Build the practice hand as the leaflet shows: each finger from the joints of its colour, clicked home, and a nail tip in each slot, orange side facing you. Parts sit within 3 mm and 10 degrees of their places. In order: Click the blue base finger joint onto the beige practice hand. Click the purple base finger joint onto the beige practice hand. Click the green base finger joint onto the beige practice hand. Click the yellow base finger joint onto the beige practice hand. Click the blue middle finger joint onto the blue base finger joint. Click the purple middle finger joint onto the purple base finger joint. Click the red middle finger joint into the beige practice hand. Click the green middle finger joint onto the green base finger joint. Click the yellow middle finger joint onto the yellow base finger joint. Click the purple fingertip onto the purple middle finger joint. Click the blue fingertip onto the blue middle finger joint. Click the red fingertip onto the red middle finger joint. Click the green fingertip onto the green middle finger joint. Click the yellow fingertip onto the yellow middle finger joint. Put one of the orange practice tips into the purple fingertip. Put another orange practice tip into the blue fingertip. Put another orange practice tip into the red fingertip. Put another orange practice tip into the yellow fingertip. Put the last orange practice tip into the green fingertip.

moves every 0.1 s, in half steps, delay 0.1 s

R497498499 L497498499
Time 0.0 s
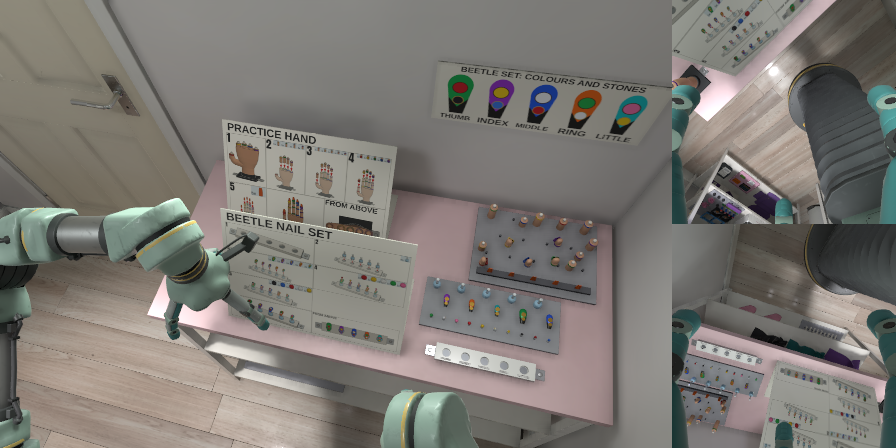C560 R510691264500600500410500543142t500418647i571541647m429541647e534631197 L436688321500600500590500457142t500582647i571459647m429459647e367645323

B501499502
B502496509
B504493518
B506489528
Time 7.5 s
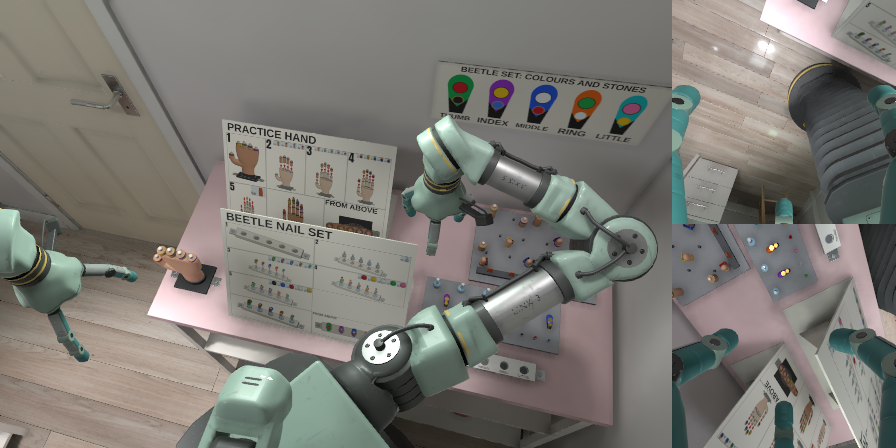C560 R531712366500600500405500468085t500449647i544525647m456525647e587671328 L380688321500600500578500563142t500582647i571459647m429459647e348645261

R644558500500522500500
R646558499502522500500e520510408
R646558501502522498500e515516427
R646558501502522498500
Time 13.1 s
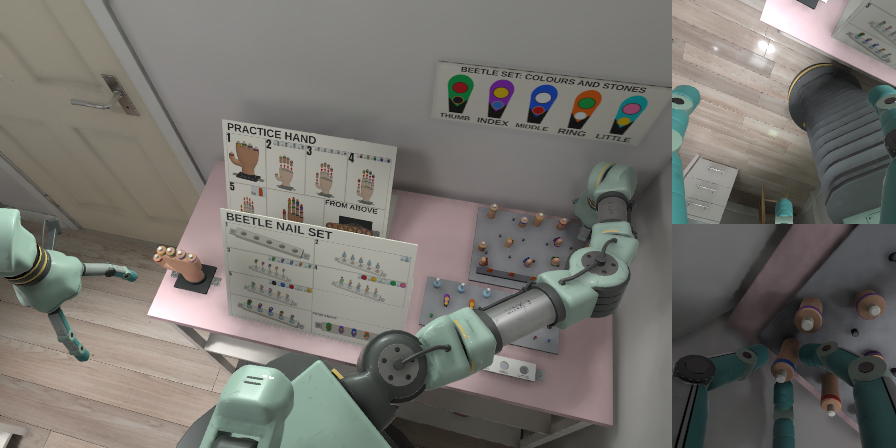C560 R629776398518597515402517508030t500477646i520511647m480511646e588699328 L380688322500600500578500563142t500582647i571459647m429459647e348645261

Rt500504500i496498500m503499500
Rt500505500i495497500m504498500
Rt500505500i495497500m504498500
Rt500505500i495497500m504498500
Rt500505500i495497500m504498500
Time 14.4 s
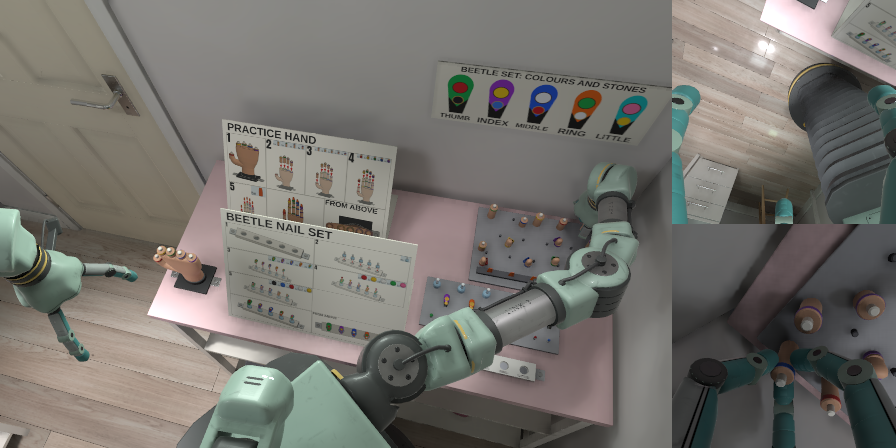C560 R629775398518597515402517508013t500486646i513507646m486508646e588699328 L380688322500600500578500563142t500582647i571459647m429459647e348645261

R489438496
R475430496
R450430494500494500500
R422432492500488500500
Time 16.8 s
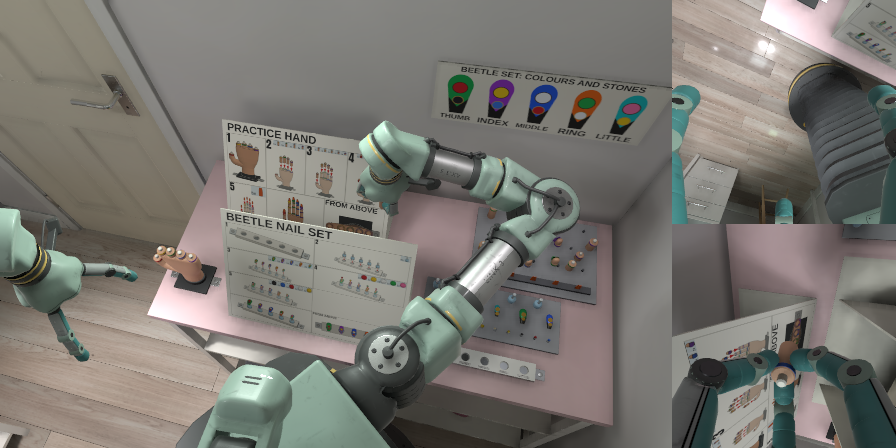C560 R502721389498597523437517424013t500487645i512507646m487508645e570686356 L380688322500600500578500563142t500582647i571459647m429459647e348645261

R352426475500466502500t500521488i472483479m528485480e363464592
R352430475500464500500t500516491i478486485m522489486e366438574
R350436475500464500500e366436562
R348444473500464500500e358442551
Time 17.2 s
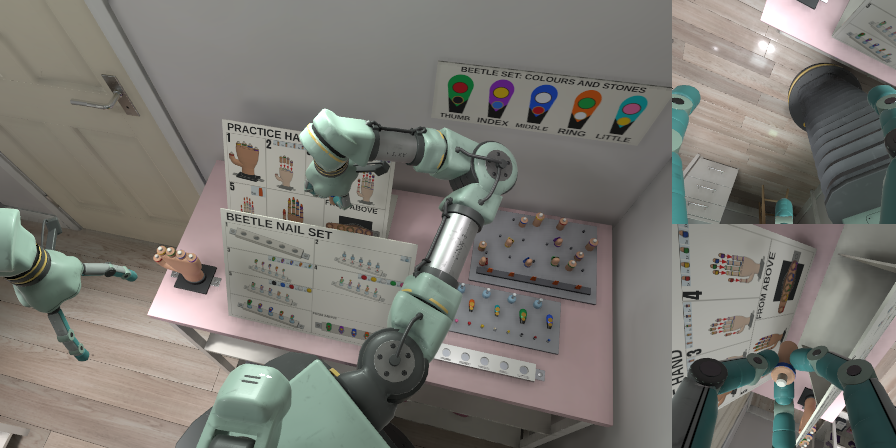C560 R477709386493597522454516413013t500486646i513507646m487508646e548682373 L380688322500600500578500563142t500582647i571459647m429459647e348645261

R344454474500466502500
R342466474500466502500
R340476475500466502500
R340484475500464502500t500518490i475486483m524487484
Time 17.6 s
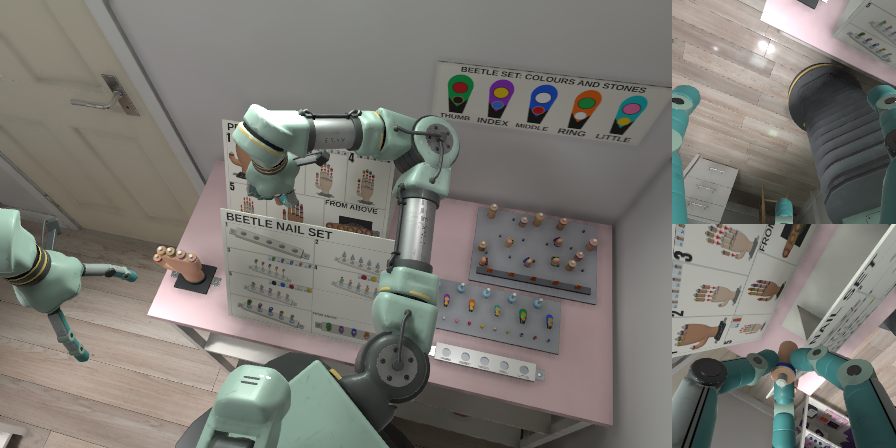C560 R450702382489597520473516405013t500486646i513507646m487508646e523673381 L380688322500600500578500563142t500582647i571459647m429459647e348645261

R342494474502464502500t500520488i473484480m526486481
R344502474502464502500t500522487i470483477m529484478
R348512473502464502500t500523486i469482476m530484477
R355524476500466502500
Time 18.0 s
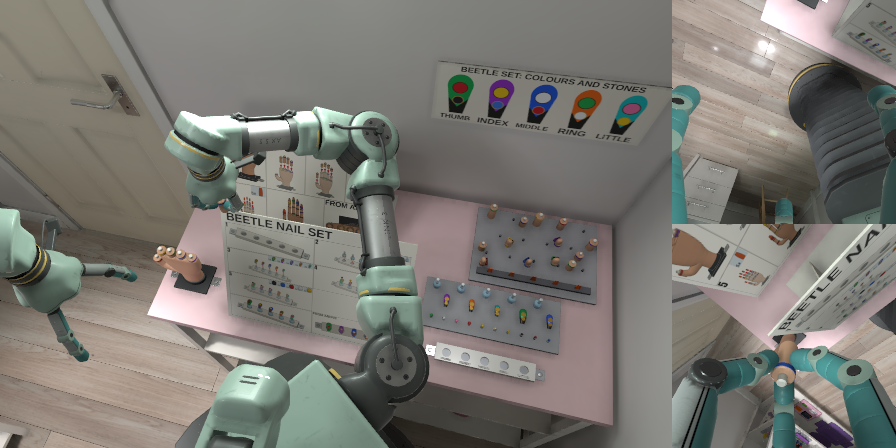C560 R423701378485597517494517402013t500487645i513507646m487508645e498670382 L380688322500600500578500563142t500582647i571459647m429459647e348645261

R369538478500466502500
R386552484500466502500
R402574485500466502500
R415594487500470502500
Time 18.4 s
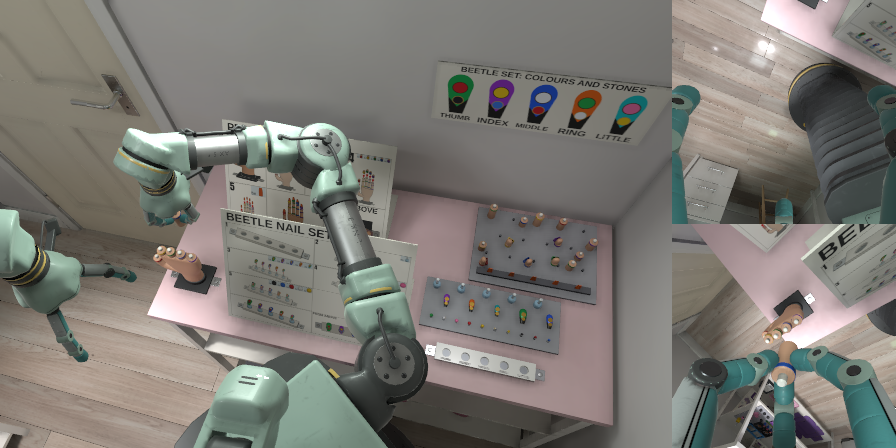C560 R400708375482597514514516402013t500487645i513507646m487508645e478672379 L379688321500600500578500563142t500582647i571459647m429459647e348645261

R429608489500480502500e441584487
R446612492502488502500
R469598495
R487576496t500518490i475485482m525487483
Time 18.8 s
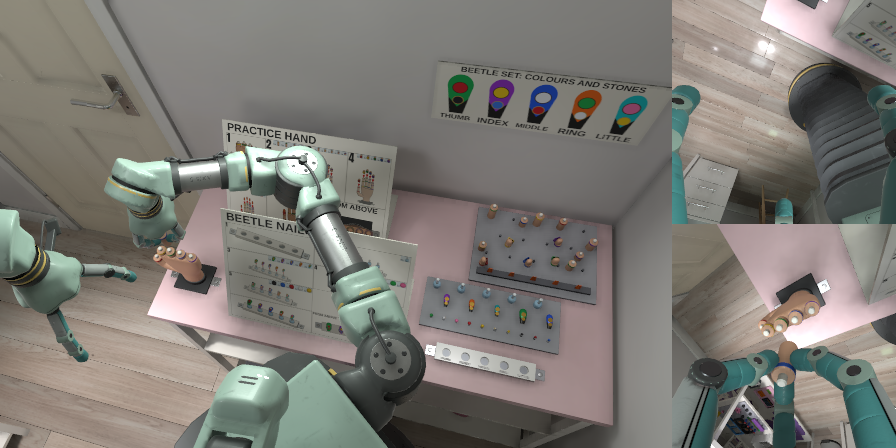C560 R388727374480597512525516405013t500487645i513507646m487508645e468684377 L379688321500600500578500563142t500582647i571459647m429459647e348645261

R499542496t500516492i477487485m522489486
hold
R504502499t500516491
hold
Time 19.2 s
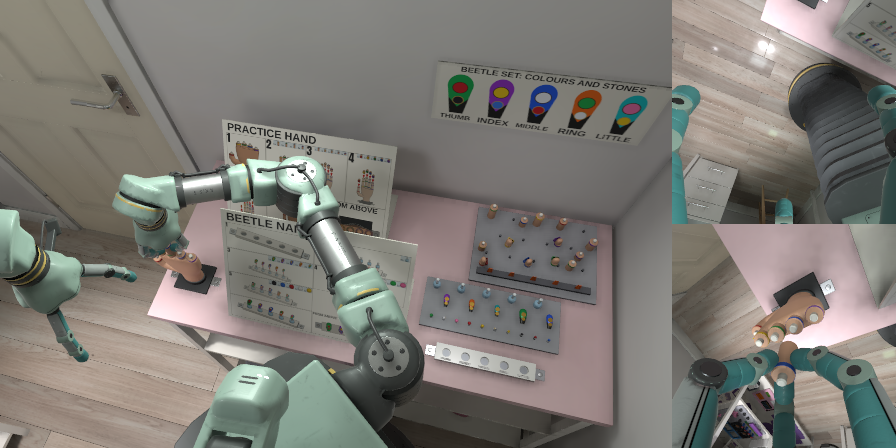C560 R387734373480597512526517405013t500486646i513507646m487508646e467691377 L379688321500600500578500563142t500582647i571459647m429459647e348645261

hold
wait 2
R504498499
hold
hold
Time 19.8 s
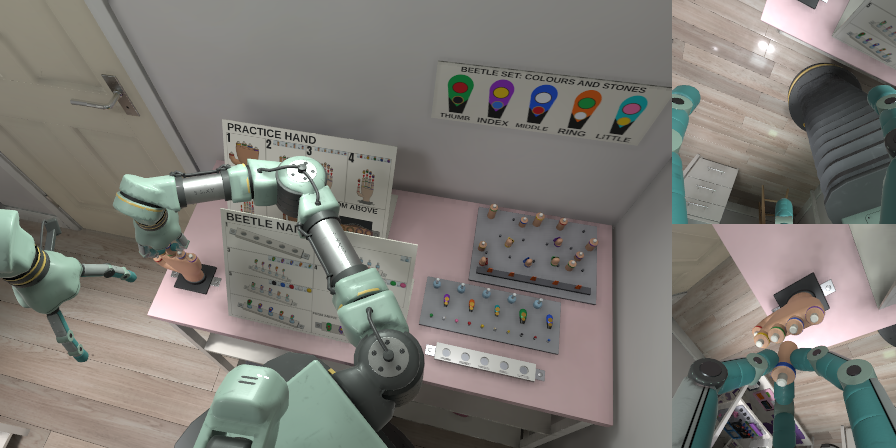C560 R387735374480597512526517405013t500486646i513507646m487508646e468691377 L379688321500600500578500563142t500582647i571459647m429459647e348645261

hold
R507502509493500491500
R511506517488500486500
R511512517488500486500
R506516509
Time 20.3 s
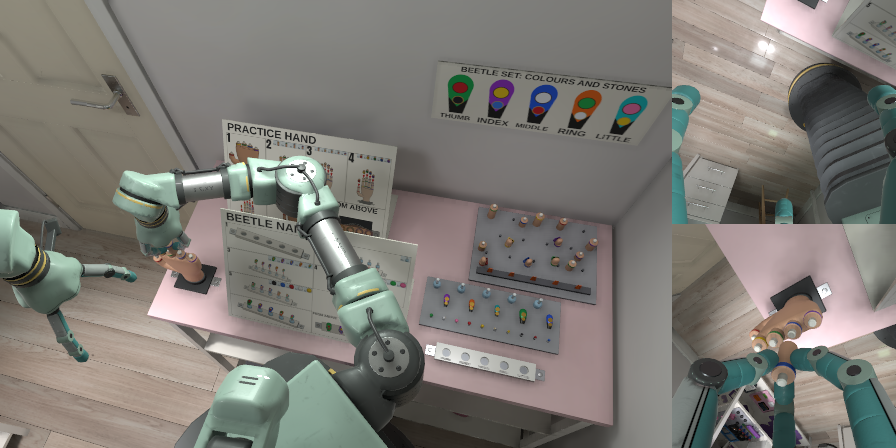C560 R388735375483598509526513404013t500486646i513507646m487508646e467691377 L379688321500600500578500563142t500582647i571459647m429459647e348645261

R504516501
R502516500
R504512497
R502510498
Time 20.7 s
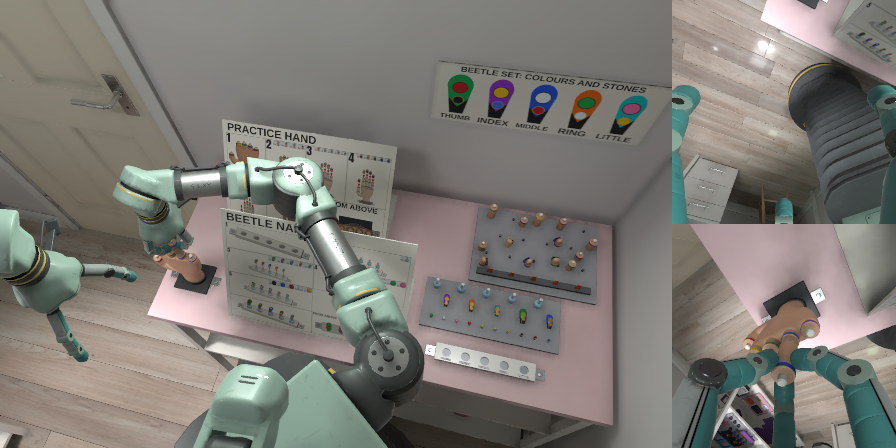C560 R389738376487599506527509404013t500486646i513507646m487508646e466692376 L379688321500600500578500563142t500582647i571459647m429459647e348645261

R502506498
hold
Rt500517490i475486482m524488484
Rt500520488i472484479m526486481
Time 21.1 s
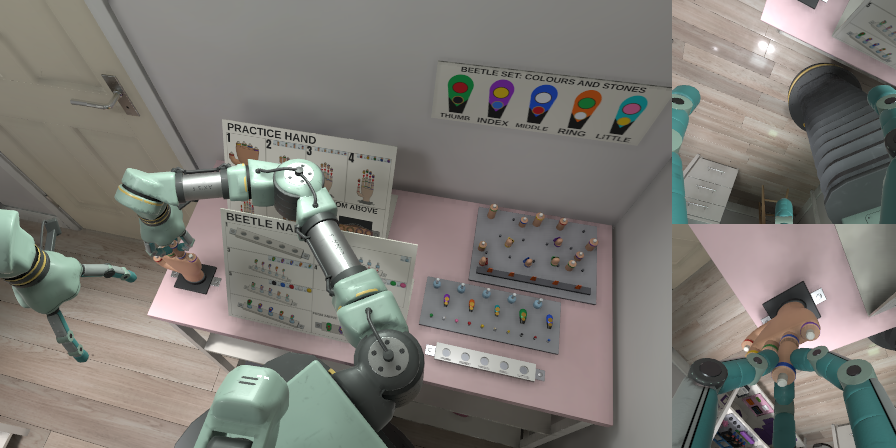C560 R389740376486599506527509404013t500487645i513507646m487508645e466693376 L379688321500600500578500563142t500582647i571459647m429459647e348645261

Rt500522487i470483476m529484478
R502502500t500523486i468482475m530484477
R502508500
R502514500
R502518500
R502522500
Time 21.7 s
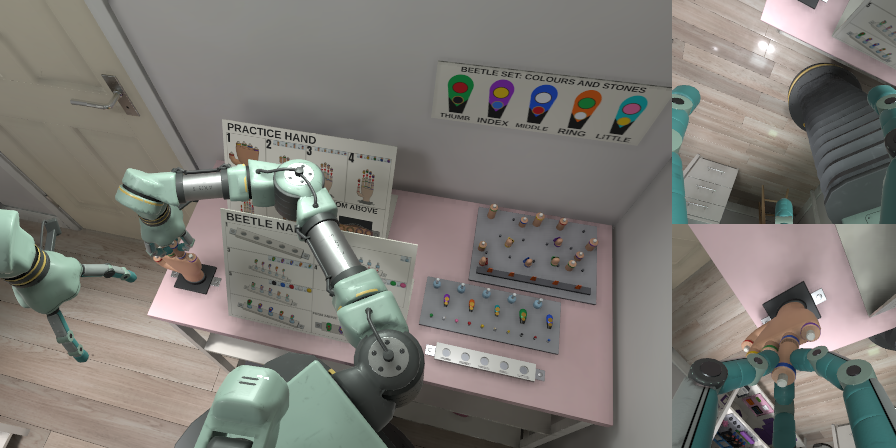C560 R389740376486599506527509404013t500487645i513507646m487508645e466693376 L379688321500600500578500563142t500582647i571459647m429459647e348645261

R502522500
R502518500
R502502500
R504494497
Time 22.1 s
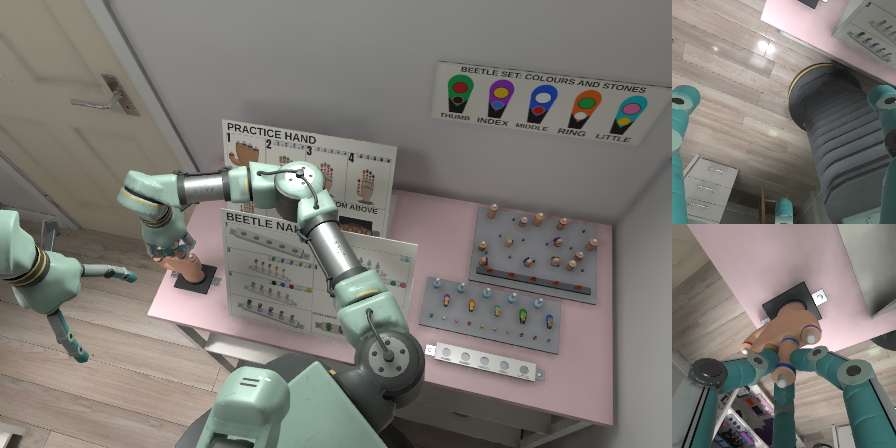C560 R389742376486599506527510404012t500487645i513507646m487508645e466694376 L379688321500600500578500563142t500582647i571459647m429459647e348645261

R504492497
hold
Rt500517491i474486482m524487484
Rt500515492i476487484m522489486
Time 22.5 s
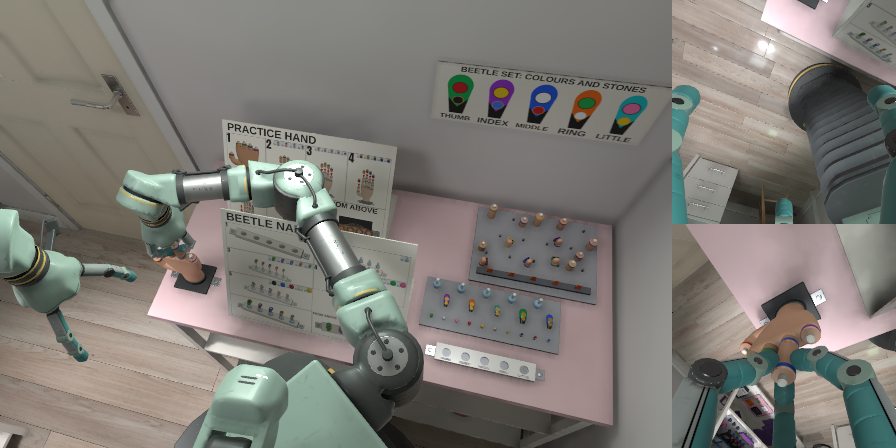C560 R389741376487599506527509404013t500487645i513507646m487508645e466694376 L379688322500600500578500563142t500582647i571459647m429459647e348645261

Rt500518490i473486481m525487483
Rt500515492i478488486m521489487
Rt500505497i492496496m508496496
Rt500499500i501500500m499500500
Rt500498500i502501500m498501500
Rt500497500i502501500m498501500
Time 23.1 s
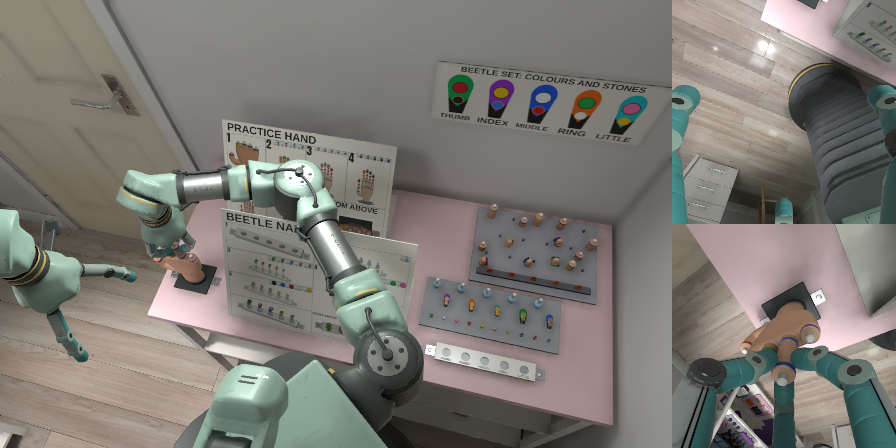C560 R389741376487599506527509404016t500485646i514508647m486508646e467693377 L379688321500600500578500563142t500582647i571459647m429459647e348645261

Rt500496500i503502500m497502500
Rt500495500i505503500m496503500
Rt500496500
Rt500497500m498501500
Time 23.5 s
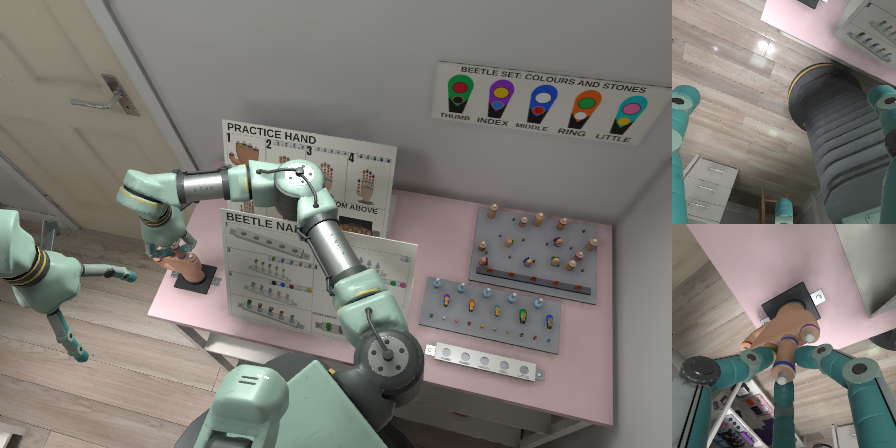C560 R389741376487599506526509404024t500480646i517510647m482510646e467693377 L379688321500600500578500563142t500582647i571459647m429459647e348645261

hold
R502494498
R502478498
R504454499
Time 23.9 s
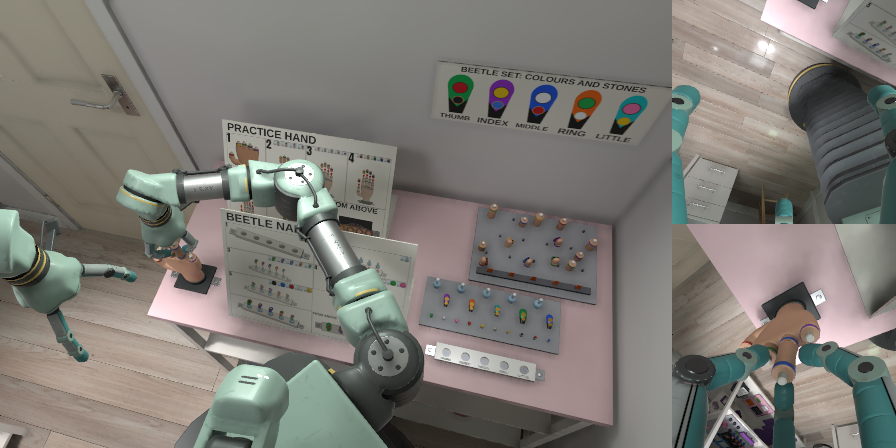C560 R389741376487599506527509404029t500477646i520511647m481511646e467693377 L379688321500600500578500563142t500582647i571459647m429459647e348645261

R516422501
R535398503500498500500
R553388504502492498500
R570392505502488498500
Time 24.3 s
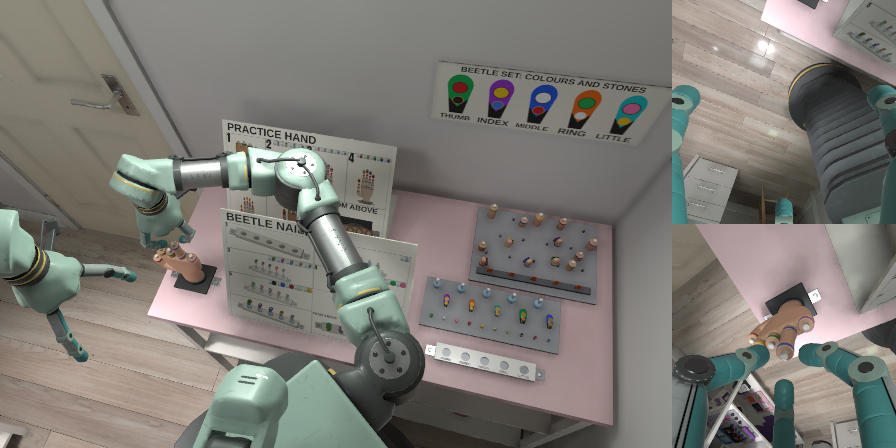C560 R392728377486599506527510404030t500477646i520511647m480511646e468686377 L379688321500600500578500563142t500582647i571459647m429459647e348645261

R582410507501484496500
R593428510501482496500e572460517
R609446513503480495500
R626458515503480495500
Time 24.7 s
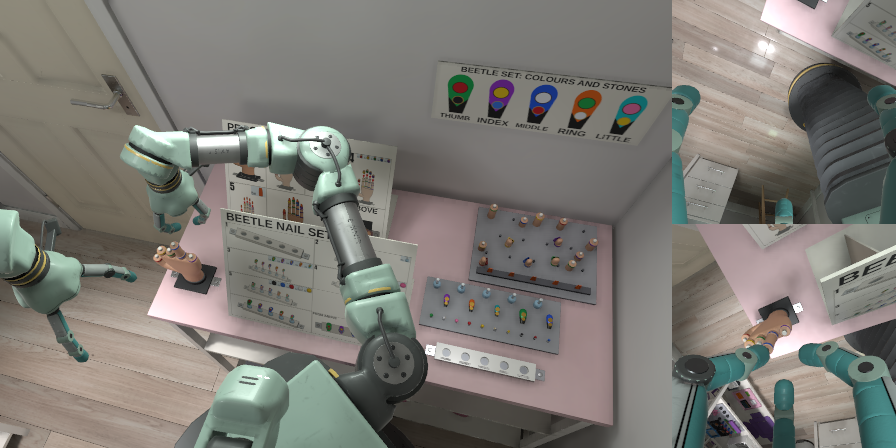C560 R406713378488599506536510407030t500477646i520511647m480511646e479675380 L379688321500600500578500563142t500582647i571459647m429459647e348645261

R642470516503480495500
R654480516501480496500
R663490519501480496500
R665496519501480494500
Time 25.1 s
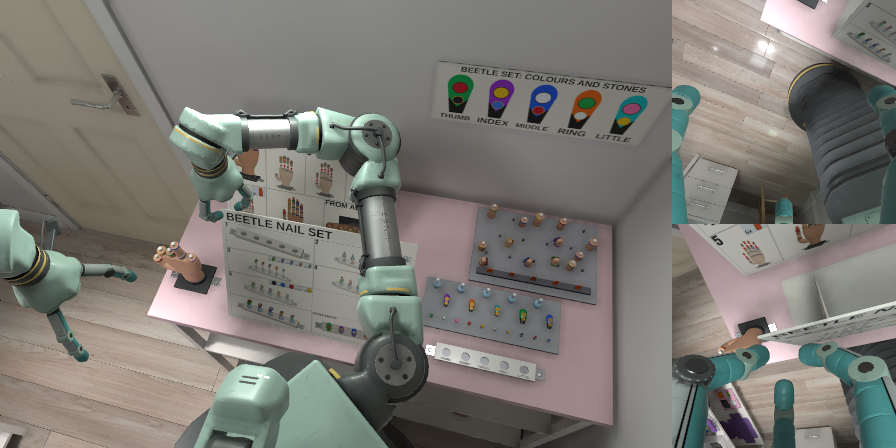C560 R430709381489599507547511413030t500477646i520511647m480511646e500672383 L379688321500600500578500563142t500582647i571459647m429459647e348645261

R665502519503482493500
R663506517503482493500
R663510517503482493500
R663514517501480494500
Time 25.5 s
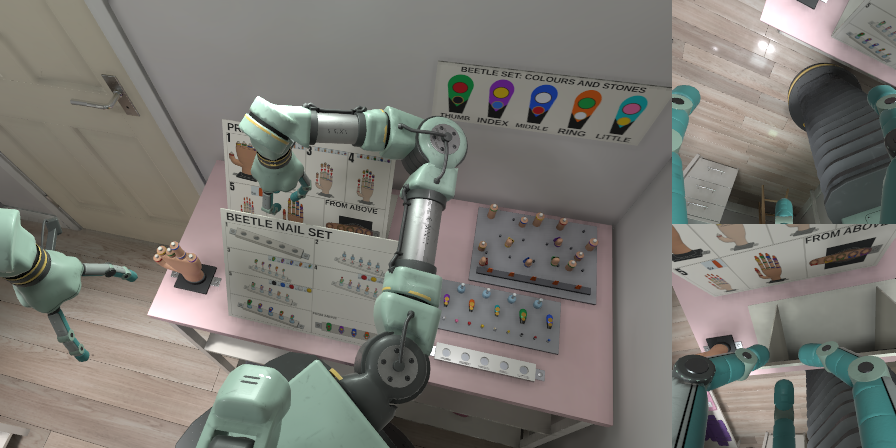C560 R458709385491599508557511418030t500477646i520511647m480511646e527673380 L380688322500600500578500563142t500582647i571459647m429459647e348645261

R665518517501480494500
R663520517501480494500
R663522517503480493500
R661524517503480493500
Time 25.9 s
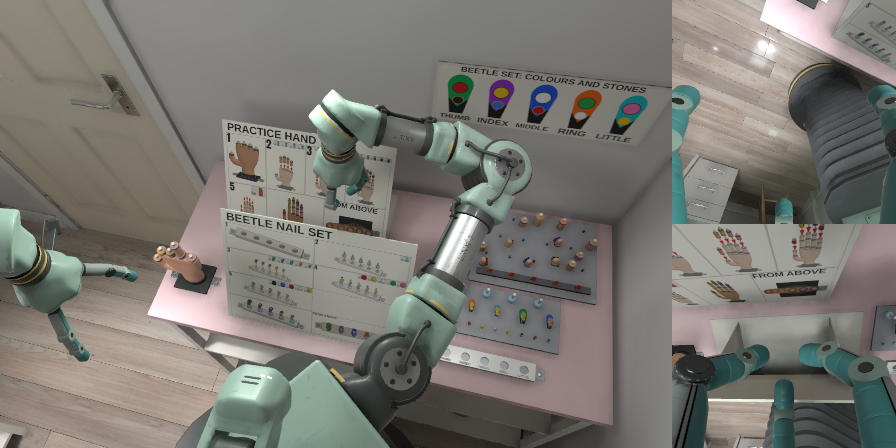C560 R486713388493599507566510426030t500477646i520511647m480511646e552677370 L380688322500600500578500563142t500582647i571459647m429459647e348645261

R660526515503480493500
R660530513501480494500
R660534511501480494500
R659538509501480494500
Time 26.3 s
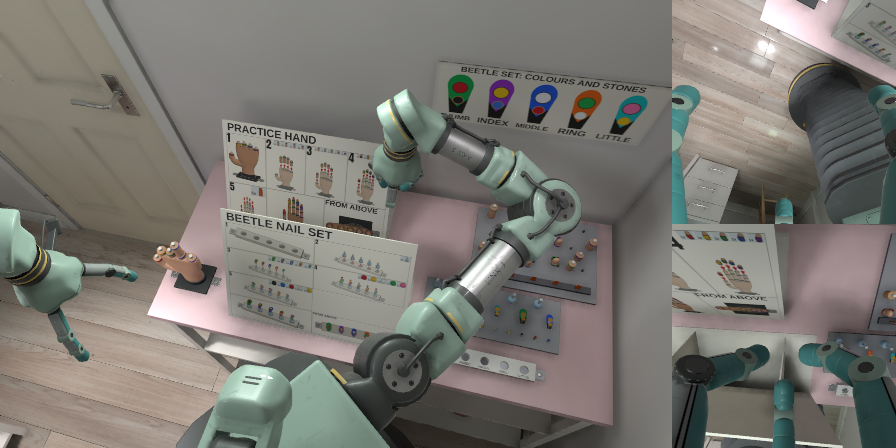C560 R514718391495600508575509434030t500477646i520511647m480511646e571686356 L380688322500600500578500563142t500582647i571459647m429459647e348645261

R659542505503480491500
R658544501503482491500e564512403
R656548498503482491500
R655552494503480491500
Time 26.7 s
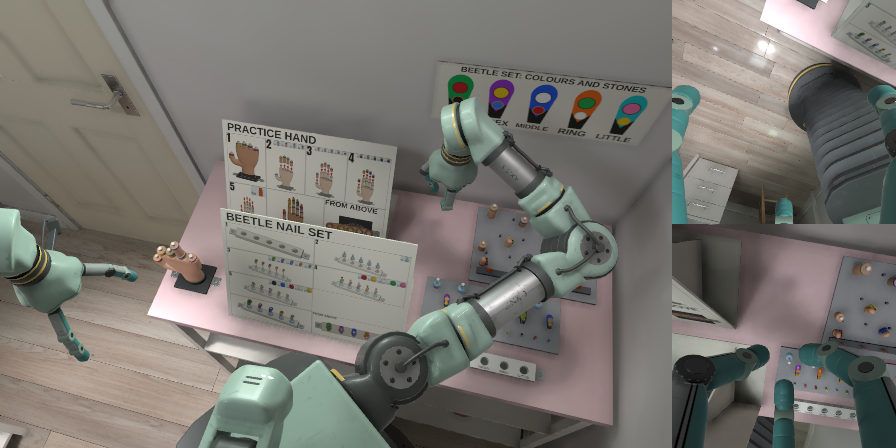C560 R541726393497600508582507443030t500477646i520511647m480511646e583693339 L380688322500600500578500563142t500582647i571459647m429459647e348645261

R652554490503480493500
R654558488501480494500e530514420
R652560486501482494500e522516434
R652560488501482492500e516518445
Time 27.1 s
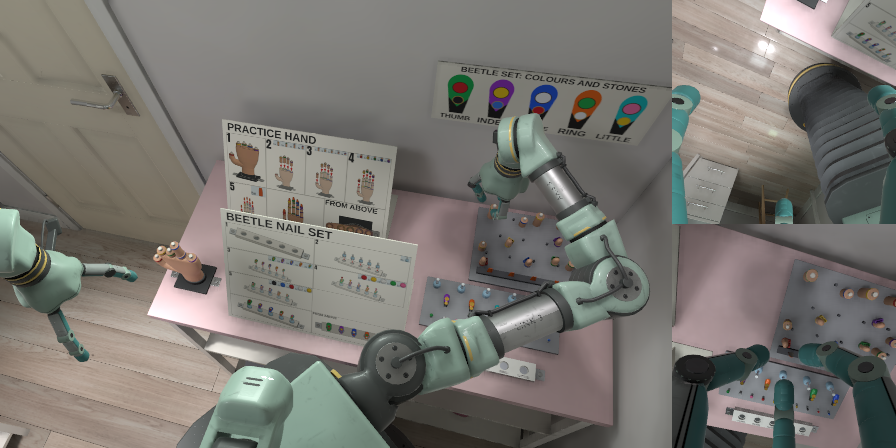C560 R568736391500600508588504453030t500477646i520511647m480511646e591693323 L380688322500600500578500563142t500582647i571459647m429459647e348645261

R652562486503482491500
R652560486503480491500
R652560486501480492500
R652560486501480492500e500516498
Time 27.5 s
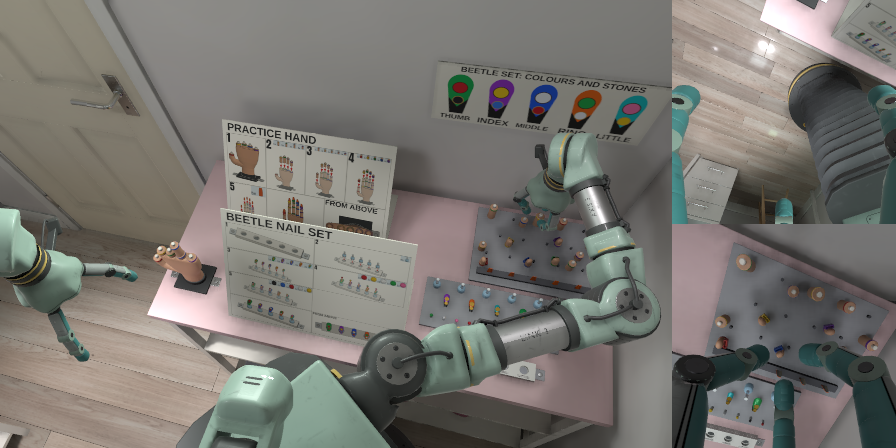C560 R594747390503600509593501463030t500477646i520511647m480511646e593696314 L380688322500600500578500563142t500582647i571459647m429459647e348645261

R650564489501482492500
R646568489501484494500
R628570490501490494500
R604568492501494496500
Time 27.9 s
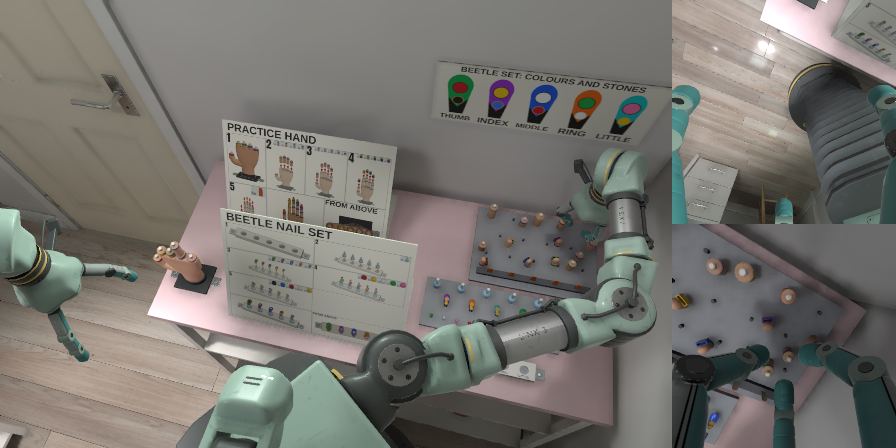C560 R619759388505599509596498473030t500477646i520511647m480511646e593698315 L380688322500600500578500563142t500582647i571459647m429459647e348645261

R564562494
R532552497502498498500e486536525
R508534497e494526513
Re497516505
